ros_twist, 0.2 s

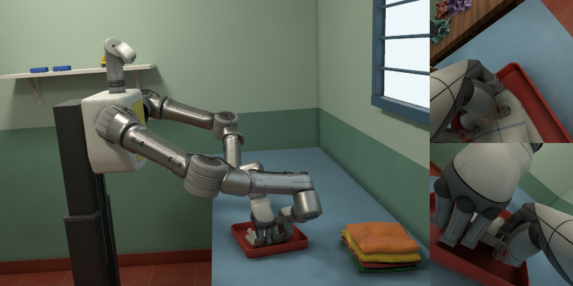R 629 -223 829, -6 26 -96, -19 94 27, 16, tips 16 34 135, 25 67 136, 7 67 136, -12 67 131. L 543 -245 829, 0 24 -97, -27 93 23, 15, tips 16 -35 134, 25 -66 135, 6 -66 135, -11 -67 131. Base. Camera 435 -1576 1482, -2 98 -22, 100 0 -7

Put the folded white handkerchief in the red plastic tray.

right_twist: {linear: {x: 0.002, y: -0.006, z: 0.002}, angular: {x: -0.39, y: -0.10, z: 0.00}}
right_gripper: {position: 0.017}
right_thumb: {thumb_x: 0.003, thumb_y: -0.002, thumb_z: 0.001}
right_index: {index_x: 0.000, index_y: 0.003, index_z: 0.001}
right_middle: {middle_x: 0.001, middle_y: 0.005, middle_z: 0.001}
right_ring: {ring_x: 0.000, ring_y: 0.001, ring_z: 0.000}
left_twist: {linear: {x: 0.000, y: -0.010, z: 0.004}, angular: {x: -0.39, y: -0.11, z: -0.01}}
left_gripper: {position: 0.019}
left_thumb: {thumb_x: -0.003, thumb_y: 0.004, thumb_z: 0.002}
left_index: {index_x: 0.000, index_y: -0.009, index_z: 0.003}
left_middle: {middle_x: 0.000, middle_y: -0.008, middle_z: 0.003}
left_ring: {ring_x: -0.001, ring_y: -0.010, ring_z: 0.000}
cmd_vel: {linear: {x: 0.000, y: 0.000}, angular: {z: 0.00}}
